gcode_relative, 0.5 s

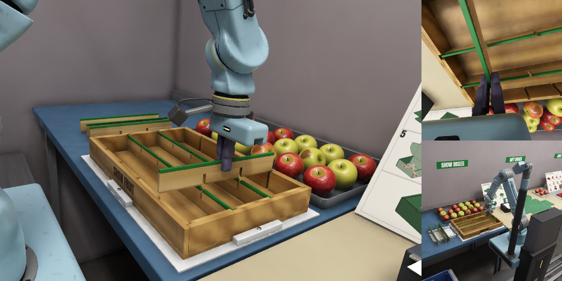R 450 45 92, -4 0 -100, 1 100 0, 4. Base. Camera 106 -357 299, 58 75 -30, 80 -59 8

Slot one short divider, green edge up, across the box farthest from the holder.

G91 G1 X1.2 Y0.0 Z-14.6 A0.2 B-0.9 C0.1 S0.0
